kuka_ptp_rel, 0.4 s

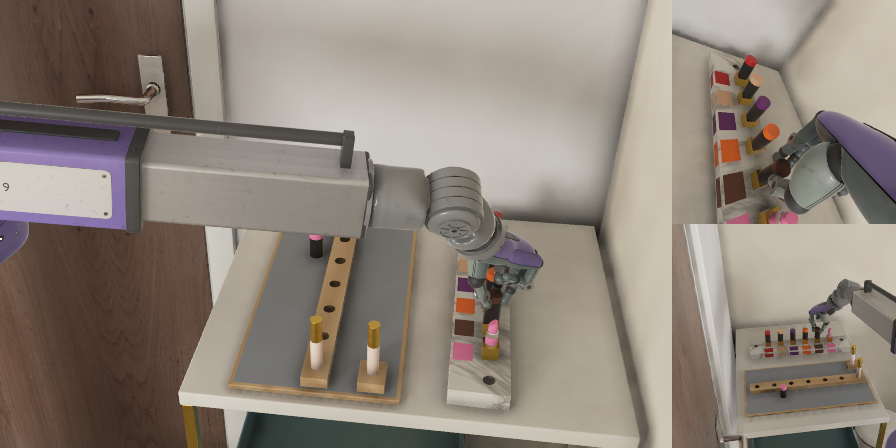R joints -24 83 227 25 -54 -45, 738 387 907, 1 0 -100, 51 86 1, 12, tips 15 33 121, 24 61 123, 6 60 122, -8 28 64, -17 30 56. Torso joints 690. Base. Camera 874 -530 1619, -31 77 -55, 93 37 0

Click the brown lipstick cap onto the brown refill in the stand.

PTP_REL {A1 -0.04, A2 0.68, A3 -1.5, A4 -0.22, A5 -0.57, A6 0.39}
GRIP(14.3)
SET_thumb({thumb_x -2.9, thumb_y -28.1, thumb_z 12.6})
SET_index({index_x 2.4, index_y 14.7, index_z 4.0})
SET_middle({middle_x -0.1, middle_y 15.1, middle_z 7.3})
SET_ring({ring_x -0.8, ring_y -0.1, ring_z 1.6})
